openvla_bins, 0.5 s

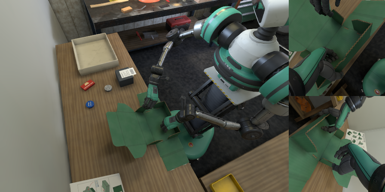R 12 52 886, -55 61 57, 31 78 -54, 23, tips 15 30 123, 21 67 125, 4 69 125, -12 69 122, -28 71 109. L 166 187 897, 19 54 82, 98 -14 -14, 50, tips 15 -15 125, 21 -79 126, 4 -79 125, -13 -80 121, -27 -82 109. Base. Camera 867, 3 -56 -83

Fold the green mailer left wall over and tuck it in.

112 156 159 127 122 130 74 128 126 129 128 129 129 128 128 128 128 128 128 128 128 128 128 128 128 128 128 128 138 128 128 128 128 128 128 128 128 128 128 128 128 128 128 128 128 128 128
